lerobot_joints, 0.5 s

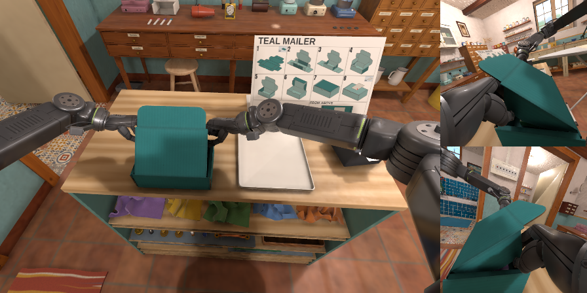R joints 77 32 -96 85 138 -29 -36, 517 40 922, -27 51 -82, 53 79 32, 0, tips -2 36 101, 18 40 103, 6 45 105, -9 36 47, -18 35 42. L joints 69 54 -82 72 146 -66 -60, 523 216 923, -30 -48 -82, -47 83 -31, 0, tips -2 -35 101, 18 -38 104, 6 -45 104, -9 -36 47, -18 -35 43. Torso joints 714. Base. Head 0 50. Camera 131 0 1379, 64 0 -77, 0 -100 0
{"right_j1.pos": 76.6, "right_j2.pos": 31.7, "right_j3.pos": -96.2, "right_j4.pos": 85.2, "right_j5.pos": 137.9, "right_j6.pos": -29.2, "right_j7.pos": -35.9, "right_grip.pos": 0, "right_thumb_x.pos": -1.8, "right_thumb_y.pos": 35.7, "right_thumb_z.pos": 100.5, "right_index_x.pos": 18.1, "right_index_y.pos": 40.4, "right_index_z.pos": 103.3, "right_middle_x.pos": 5.7, "right_middle_y.pos": 45.0, "right_middle_z.pos": 105.4, "right_ring_x.pos": -8.6, "right_ring_y.pos": 35.9, "right_ring_z.pos": 46.6, "right_little_x.pos": -18.4, "right_little_y.pos": 35.3, "right_little_z.pos": 42.4, "left_j1.pos": 68.6, "left_j2.pos": 54.3, "left_j3.pos": -82.0, "left_j4.pos": 71.8, "left_j5.pos": 145.9, "left_j6.pos": -66.2, "left_j7.pos": -60.0, "left_grip.pos": 0, "left_thumb_x.pos": -1.9, "left_thumb_y.pos": -35.5, "left_thumb_z.pos": 101.0, "left_index_x.pos": 18.5, "left_index_y.pos": -37.9, "left_index_z.pos": 103.6, "left_middle_x.pos": 5.8, "left_middle_y.pos": -44.5, "left_middle_z.pos": 104.5, "left_ring_x.pos": -8.7, "left_ring_y.pos": -36.0, "left_ring_z.pos": 46.9, "left_little_x.pos": -18.2, "left_little_y.pos": -34.8, "left_little_z.pos": 42.6, "t1.pos": 713.5, "forward.pos": 0.0, "left.pos": 0.0, "turn_left.pos": 0.0, "pan.pos": -0.1, "tilt.pos": 50.0}

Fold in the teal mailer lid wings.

{"right_j1.pos": 76.1, "right_j2.pos": 31.9, "right_j3.pos": -95.8, "right_j4.pos": 85.6, "right_j5.pos": 137.6, "right_j6.pos": -29.2, "right_j7.pos": -36.5, "right_grip.pos": 26, "right_thumb_x.pos": 9.8, "right_thumb_y.pos": 21.6, "right_thumb_z.pos": 103.8, "right_index_x.pos": 19.9, "right_index_y.pos": 55.6, "right_index_z.pos": 104.7, "right_middle_x.pos": 5.7, "right_middle_y.pos": 56.5, "right_middle_z.pos": 105.0, "right_ring_x.pos": -8.6, "right_ring_y.pos": 35.2, "right_ring_z.pos": 49.2, "right_little_x.pos": -17.9, "right_little_y.pos": 33.7, "right_little_z.pos": 45.0, "left_j1.pos": 67.7, "left_j2.pos": 54.6, "left_j3.pos": -81.5, "left_j4.pos": 71.8, "left_j5.pos": 146.5, "left_j6.pos": -66.1, "left_j7.pos": -61.1, "left_grip.pos": 26, "left_thumb_x.pos": 9.9, "left_thumb_y.pos": -20.9, "left_thumb_z.pos": 103.4, "left_index_x.pos": 20.3, "left_index_y.pos": -56.6, "left_index_z.pos": 103.8, "left_middle_x.pos": 5.8, "left_middle_y.pos": -56.7, "left_middle_z.pos": 104.5, "left_ring_x.pos": -8.7, "left_ring_y.pos": -34.9, "left_ring_z.pos": 50.0, "left_little_x.pos": -17.8, "left_little_y.pos": -33.3, "left_little_z.pos": 45.1, "t1.pos": 713.6, "forward.pos": 0.0, "left.pos": -0.1, "turn_left.pos": 0.0, "pan.pos": -0.1, "tilt.pos": 50.0}
